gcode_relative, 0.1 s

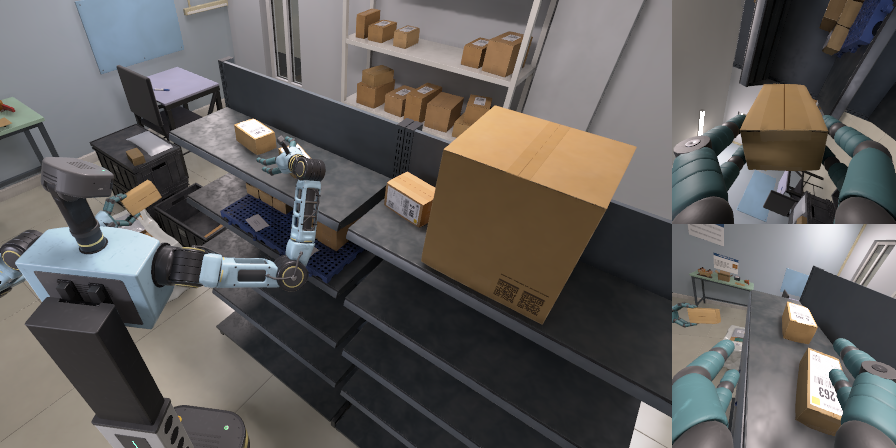R 500 -381 443, 73 64 -26, 69 -66 31, 102, tips 18 -59 131, 19 59 131, -19 59 131, -19 -59 131. L 539 253 130, 87 -47 14, -5 -37 -93, 72, tips 19 44 131, 19 -44 131, -19 -44 131, -19 44 131. Base. Camera -645 -714 1161, 75 9 -65, 13 -99 1

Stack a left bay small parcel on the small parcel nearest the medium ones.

T1 G91 G1 X3.3 Y-17.2 Z-4.3 A1.5 B3.2 C-2.2 S101.5
T2 G91 G1 X-1.6 Y-0.8 Z-0.2 A-3.8 B1.7 C-0.4 S56.7
